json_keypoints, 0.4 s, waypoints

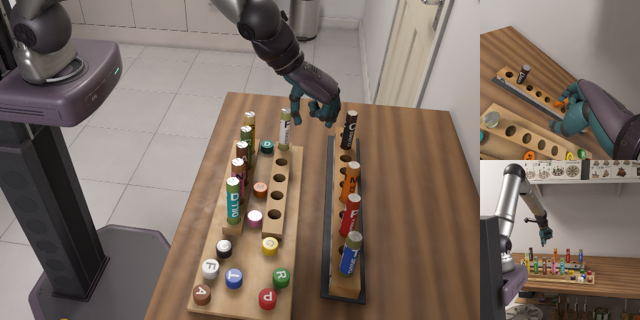R 634 -50 194, 1 0 -100, 100 0 1, 29, tips 15 16 124, 15 77 125, 6 44 74, -10 40 66, -21 40 59. Base. Camera 613 -753 685, -14 74 -65, 98 18 -1
{"arm": {"points": [633.3, -49.2, 313.7, 609.6, -49.6, 193.6, 658.3, -49.5, 193.8], "thumb": [15.0, 16.5, 124.3], "index": [15.4, 76.6, 125.3], "middle": [6.3, 43.8, 73.8], "ring": [-10.0, 40.4, 65.8], "little": [-21.1, 39.6, 58.9]}, "base": [0.0, 0.0, 0.000]}

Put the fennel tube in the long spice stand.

{"arm": {"points": [573.4, 53.0, 285.7, 549.8, 52.1, 165.6, 598.5, 52.9, 165.9], "index": [14.7, 77.4, 124.8], "little": [-20.8, 39.6, 59.1]}, "base": [-0.2, 0.2, 0.000]}
